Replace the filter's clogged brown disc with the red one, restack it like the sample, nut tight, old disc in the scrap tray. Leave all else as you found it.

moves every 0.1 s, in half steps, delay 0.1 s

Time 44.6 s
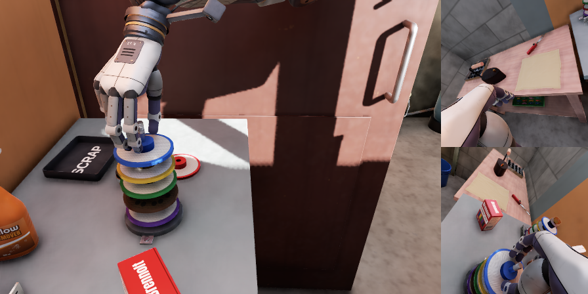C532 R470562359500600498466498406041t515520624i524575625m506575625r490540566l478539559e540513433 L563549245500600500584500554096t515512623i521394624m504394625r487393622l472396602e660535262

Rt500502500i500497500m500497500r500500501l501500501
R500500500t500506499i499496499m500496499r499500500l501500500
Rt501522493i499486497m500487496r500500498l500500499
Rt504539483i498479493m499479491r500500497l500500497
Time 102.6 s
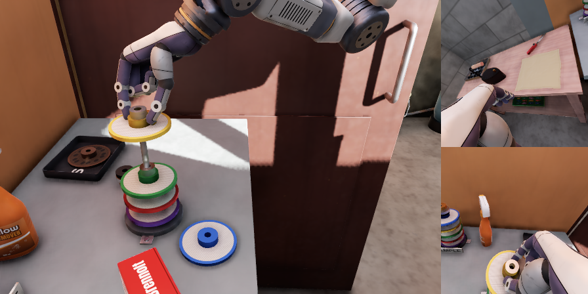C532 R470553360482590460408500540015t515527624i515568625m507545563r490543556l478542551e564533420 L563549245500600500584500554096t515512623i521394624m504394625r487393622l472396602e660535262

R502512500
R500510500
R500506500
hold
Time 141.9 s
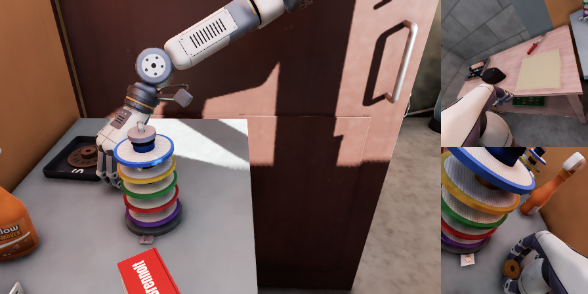C532 R452599382499600499432498427027t515526624i524568625m506568626r490540566l479539559e536515425 L563549245500600500584500554096t515512623i521394624m504394625r487393622l472396602e660534262

R500494500t504535485r500500497
R500484500i498482494r500500497l501501498
R500466500500490500500t503532487i497484495m499483493l500500498
R500446500500476500500t502528489i497486495m499485494r500500497l500500498
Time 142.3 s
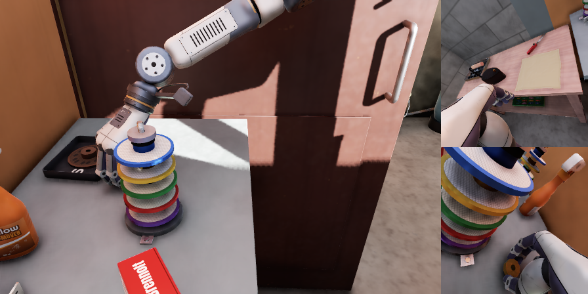C532 R452598382499600499432498427023t516529623i525566625m506567625r490540562l479539556e536514426 L563549245500600500584500554096t515512623i521394624m504394625r487393622l472396602e660534262

R498424500500462500500t502524491i497488496m500487495r500501497l500500498
R498406500500452500500t501521493i499490497m501489496l500501498
R500396500500446500500t501519494m500490496r500501497l500501498
R500392500498444500500t501518495i499491498m500491497r500501498l500501498
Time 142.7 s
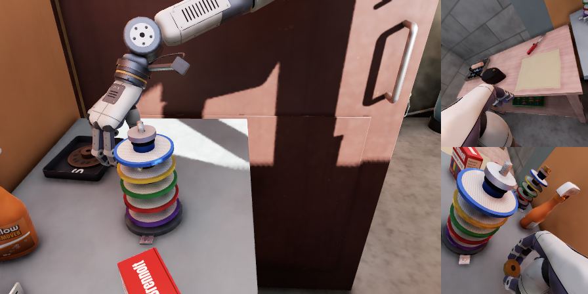C532 R452584382499600499451498413023t515529624i523567625m506567625r490541559l479540553e534509431 L563549245500600500584500554096t515512623i521394624m504394625r487393622l472396602e660534262

R502394498498444500500t501517495i498492498
R504400494500446498500t501517495r500501499l500501499e464456496
R510410486500446498500t501518495r500501499e464460490
R516422476500444498500t501520494i499491498m499490497
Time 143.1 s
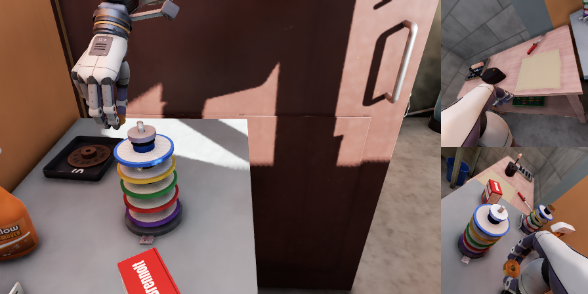C532 R453563382499600498488498401024t515528624i523567625m506567625r490542557l478541551e528500432 L563549245500600500584500554096t515512623i521394624m504394625r487393622l472396602e660534262

R528440462500444498500t502522493i499490497m499489496r499501499
R536456450500446498500
R546470438500446500500t502521493
R555484428500446500500
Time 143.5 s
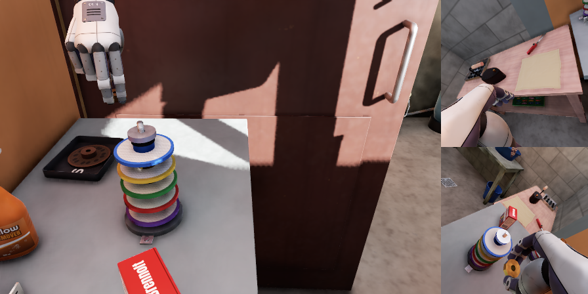C532 R458550375500600498526498403024t515528624i524567625m506567625r490543556l478542551e522496428 L563549245500600500584500554096t515512623i521394624m504394625r487393622l472396602e660534262

R553494430500452500500
R544500442500462498500
R530506460500474498500
R516516480500486498500
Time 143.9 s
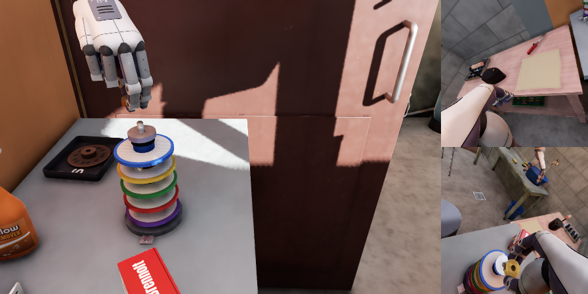C532 R467548363501600498554498416024t515528624i524567625m506567625r489543556l478542551e520498421 L563549245500600500584500554096t515512623i521394624m504394625r487393622l472396602e660534262

R504516494
R502510498
R500502500500500500500
R500500500
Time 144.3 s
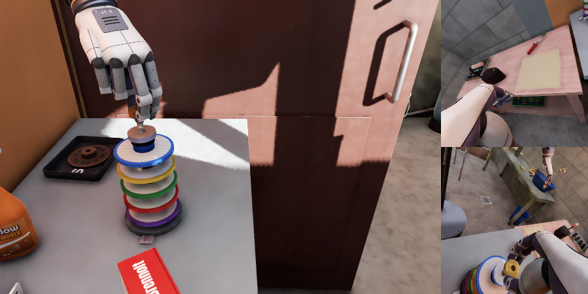C532 R470551359502600498562498421024t515528624i524567625m506567625r489543556l478542551e519499419 L563549245500600500584500554096t515512623i521394624m504394625r487393622l472396602e660534262

hold
hold
R500500502
R500502502
R500502502
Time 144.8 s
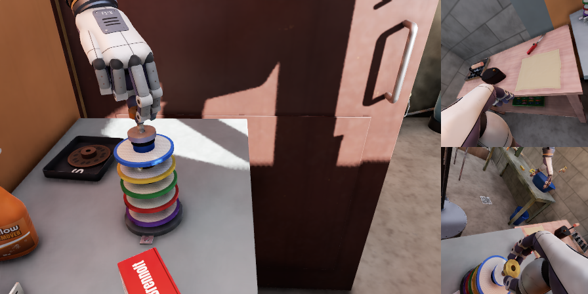C532 R470551359502600498562498421024t515528624i524567625m506567625r489543556l478542551e519499419 L563549245500600500584500554096t515512623i521394624m504394625r487393622l472396602e660534262

R500504502
R500506500
R500510500
R500512500
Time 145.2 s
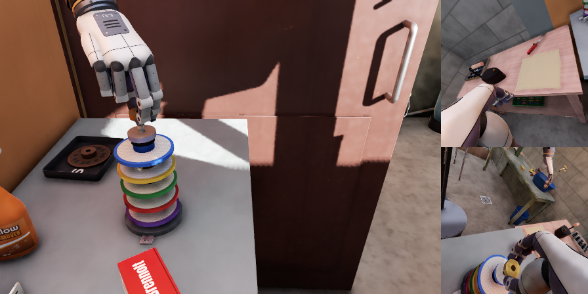C532 R470552360502600498562498421024t515528624i524567625m506567625r489543556l478542551e519499419 L563549245500600500584500554096t515512623i521394624m504394625r487393622l472396602e660534262

R500512500
R502514500
R500500500
hold
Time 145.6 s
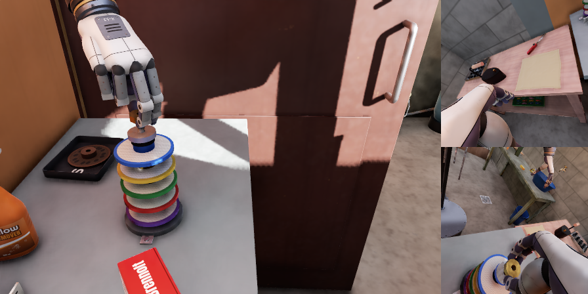C532 R470553359501600498562498421023t515528624i524566625m506567625r489543556l478542551e520500418 L564549245500600500584500554096t515512623i521394624m504394625r487393622l472396602e660534262

hold
hold
hold
hold
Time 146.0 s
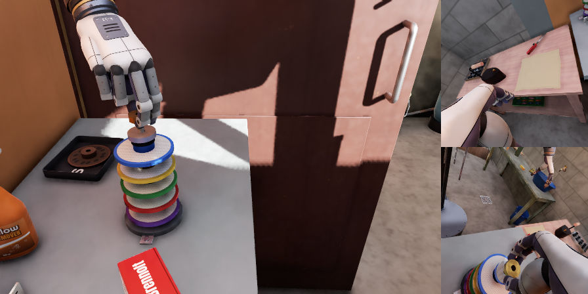C532 R470553359502600498562498421024t515528624i524566625m506567625r489543556l478542551e520500418 L563549245500600500584500554096t515512623i521394624m504394625r487393622l472396602e660534262

R502498500t502522493i498490497
R502500498
R502500496
R504500496
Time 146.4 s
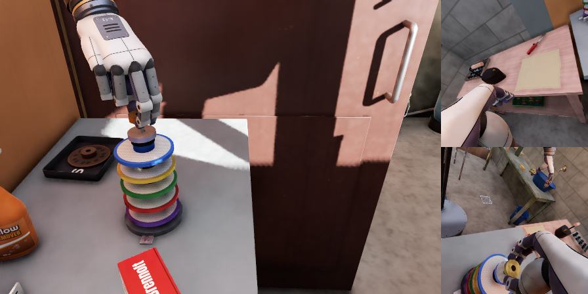C532 R470553359502600498562498421024t514528624i523566625m506567625r489543556l478542551e520500418 L563549245500600500584500554096t515512623i521394624m504394625r487393622l472396602e660534262

R504498500
hold
R502500502
R500500502
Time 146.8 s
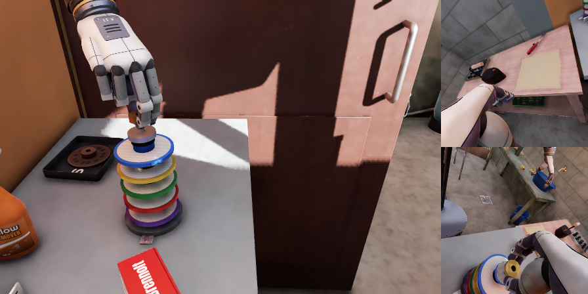C532 R470553359501600498562498421024t514528624i523566625m505567625r489543556l478542551e520500418 L563549245500600500584500554096t515512623i521394624m504394625r487393622l472396602e660534262

R500500500t502521493i499491498m501489496
R498500498
hold
R502500498
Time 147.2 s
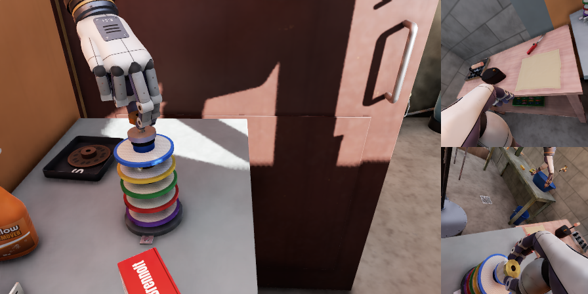C532 R470553359502600498562498421024t514528624i523566625m507567625r489543556l478542551e519500418 L563549245500600500584500554096t515512623i521394624m504394625r487393622l472396602e660534262

Rt502520494m499490496
R502504500t502519494
R502510500i499492497
R502512500i499492498
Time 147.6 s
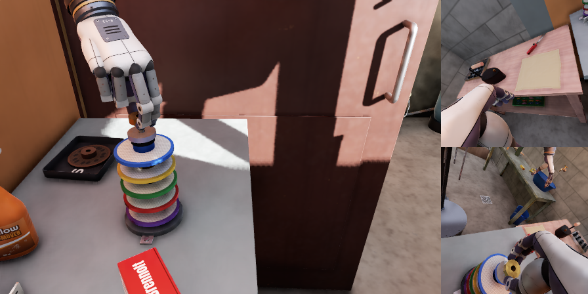C532 R470554359502600498562498421024t514528624i523566625m506567625r489543556l478542551e520500418 L563549245500600500584500554096t515512623i521394624m504394625r487393622l472396602e660534262

R502512500
R502508500t502521493i499492498
hold
hold
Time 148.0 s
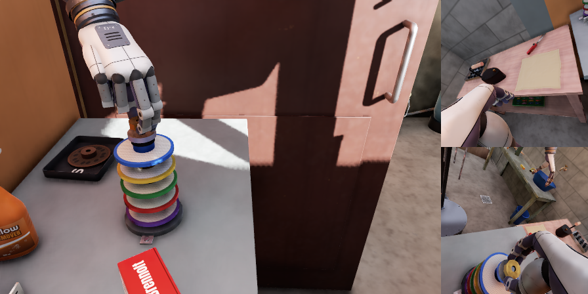C532 R470556359502600498561498421024t514527624i523566625m506567625r489543556l478542551e520501417 L563549245500600500584500554096t515512623i521394624m504394625r487393622l472396602e660534262

R502502500500522500500
R502502500500546500500
R502502500500570500500t503523493i499492498
R502502500500578500500t503517495i499494498m500492497
